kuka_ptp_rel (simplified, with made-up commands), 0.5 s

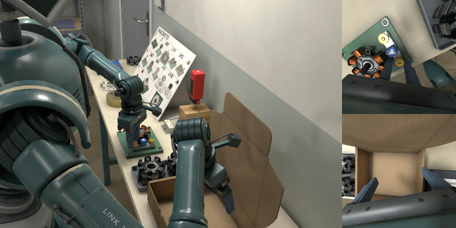R joints 46 50 -53 129 -127 93 49, 417 -178 149, 36 10 -93, 26 -97 0, 110. L joints 54 63 -81 127 -117 81 21, 323 234 46, 1 0 -100, -70 -71 -1, 28. Torso joints 473. Base. Camera 95 -741 720, 30 82 -49, 94 -33 3

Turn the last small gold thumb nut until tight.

L: PTP_REL {A1 -5.22, A2 -1.34, A3 5.80, A4 0.37, A5 -1.49, A6 2.79, A7 60.26}
L: GRIP(21.3)
